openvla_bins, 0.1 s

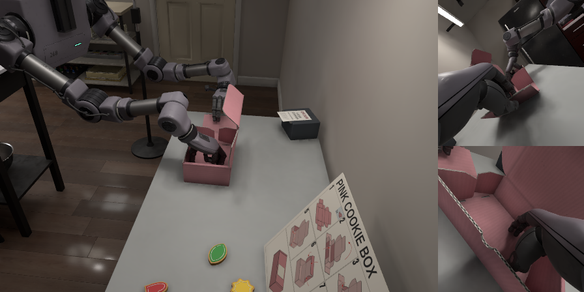R -42 60 1145, -1 83 55, 98 -11 19, 68, tips 15 4 124, 24 88 125, 5 85 124, -11 40 61, -27 38 55. L -10 -109 1354, -9 99 -10, 9 11 99, 9, tips 15 -34 124, 21 -58 125, 5 -58 125, -11 -40 66, -27 -38 60. Base. Camera 1506, 2 -83 -56

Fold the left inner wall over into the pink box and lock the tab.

128 128 128 128 128 128 174 128 127 128 128 128 128 128 128 128 128 128 129 128 128 128 128 128 128 128 128 128 0 128 126 128 127 129 128 128 129 128 128 128 128 128 128 128 128 128 128
